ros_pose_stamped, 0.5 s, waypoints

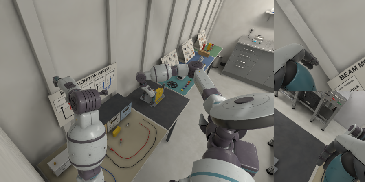R 538 -452 180, 12 -2 -99, -98 13 -12, 53, tips 21 22 153, 29 94 155, 6 95 155. L 766 164 610, 51 -16 -85, -81 25 -53, 119, tips 21 14 152, 30 -130 154, 6 -130 154. Base. Camera 269 527 1113, 28 -72 -64, -90 -43 9
right_pose: {position: {x: 0.5379, y: -0.4516, z: 0.1795}, orientation: {x: -0.657, y: 0.751, z: -0.049, w: 0.038}}
right_gripper: {position: 0.0525}
right_thumb: {thumb_x: 0.0214, thumb_y: 0.0215, thumb_z: 0.1528}
right_index: {index_x: 0.0295, index_y: 0.0943, index_z: 0.1546}
right_middle: {middle_x: 0.0058, middle_y: 0.0946, middle_z: 0.1547}
left_pose: {position: {x: 0.7655, y: 0.1638, z: 0.6103}, orientation: {x: -0.571, y: 0.773, z: -0.224, w: 0.162}}
left_gripper: {position: 0.1190}
left_thumb: {thumb_x: 0.0214, thumb_y: 0.0135, thumb_z: 0.1519}
left_index: {index_x: 0.0299, index_y: -0.1296, index_z: 0.1536}
left_middle: {middle_x: 0.0058, middle_y: -0.1301, middle_z: 0.1545}
base: {forward: 0.0000, left: 0.0000, turn_left: 0.000}

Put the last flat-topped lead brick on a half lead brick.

right_pose: {position: {x: 0.5684, y: -0.2564, z: 0.1389}, orientation: {x: -0.669, y: 0.734, z: -0.085, w: 0.080}}
right_thumb: {thumb_x: 0.0212, thumb_y: 0.0220, thumb_z: 0.1528}
right_index: {index_x: 0.0294, index_y: 0.0941, index_z: 0.1541}
right_middle: {middle_x: 0.0056, middle_y: 0.0942, middle_z: 0.1544}
left_pose: {position: {x: 0.7655, y: 0.1638, z: 0.6097}, orientation: {x: -0.571, y: 0.773, z: -0.224, w: 0.162}}
left_thumb: {thumb_x: 0.0213, thumb_y: 0.0135, thumb_z: 0.1519}
left_index: {index_x: 0.0300, index_y: -0.1296, index_z: 0.1536}
base: {forward: 0.0000, left: -0.0001, turn_left: 0.000}
